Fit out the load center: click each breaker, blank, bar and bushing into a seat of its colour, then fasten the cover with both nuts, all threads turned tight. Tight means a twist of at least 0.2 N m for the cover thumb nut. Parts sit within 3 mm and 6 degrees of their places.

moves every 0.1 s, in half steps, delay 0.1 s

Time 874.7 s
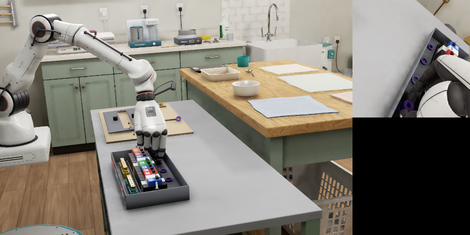C515 R475636629495598521524522405006t522548676i522588677m510564589r486561579l469560572e376523677

R499506498
R499500496498500499500
R498498499488500497500
R496498507477500494500
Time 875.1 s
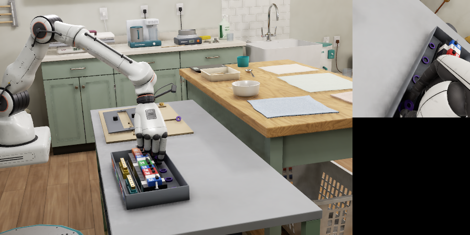C515 R475637628495598521524522405006t522548676i522588677m510564589r486561579l469560572e377524676

R496500514473500493500
R496502515475500493500
R497502510483500495500
hold
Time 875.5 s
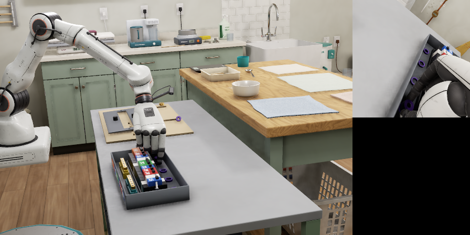C515 R474638629500600504524504403006t522548676i522588677m510564589r486561579l469560572e375521681

hold
hold
Rt502510497i501490497
Rt500503499i500497499
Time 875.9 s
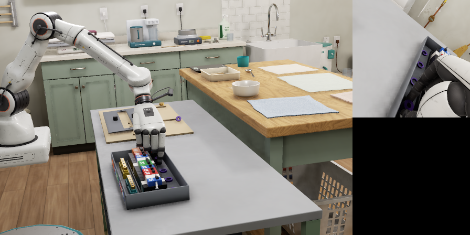C515 R474638629501600501524501403006t522548676i522588677m510564589r486561579l469560572e375521682

Rt500499500i500501500
Rt500499500i500501500
Rt500498500i500502500
Rt500498500i500502500
Rt500493500i500506500m500499502r500499502l500499502
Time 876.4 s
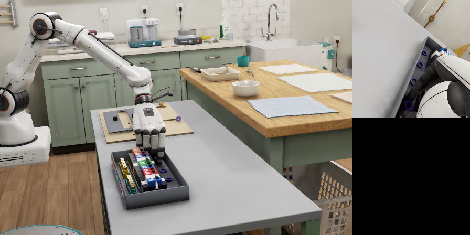C515 R474638629501600501524501403010t522546676i522590678m510564589r486561579l469560572e375521682

Rt500491500i500506500m499501505
Rm499499509r500497508l501497507
Ri499502500m500500508r500498505l502496506
Rm500498510r500496506l501498507
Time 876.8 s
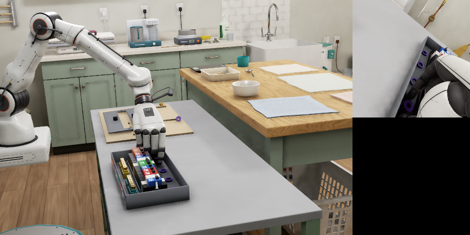C515 R474638629501600501524501403021t522537676i522596678m509564595r486559583l469558575e375521682

Rm500498506r500498505l501499505
Rm500499505l500501504
Rt500499501r500500503l500500502
Rr500501502l500500501
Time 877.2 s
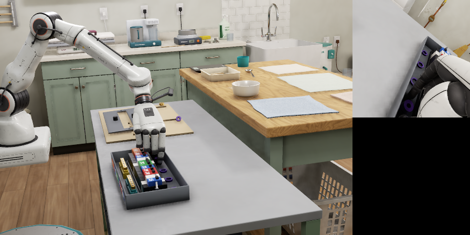C515 R474638629501600501524501403022t522536676i521597678m509561604r486556591l470555583e375521682

R498494501r500501502
R498472501
R498444501
R497414510
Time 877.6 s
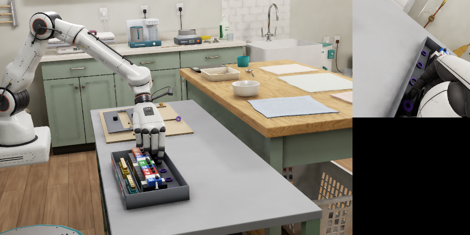C515 R474636630501600501524501403023t522535677i521597678m509561605r486557593l469555584e374521682

R495408528
R492432568500496500500
R489468609499494502500
R485492631501492502500
